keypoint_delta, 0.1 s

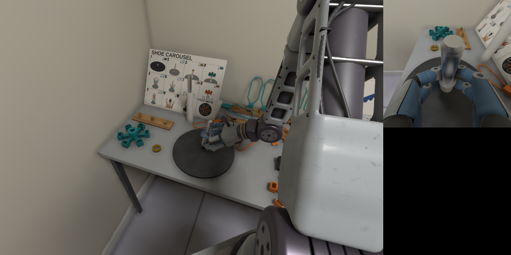R 55 537 502, -78 53 33, 35 -6 94, 0, tips 19 -3 141, 18 5 138, -18 19 145, -18 -20 144. Base. Head -19 44. Camera 595, 0 69 72, 100 0 0

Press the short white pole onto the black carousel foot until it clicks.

R498500502501501498501501498t499532473i500457463m500445452r500555453 B500500500
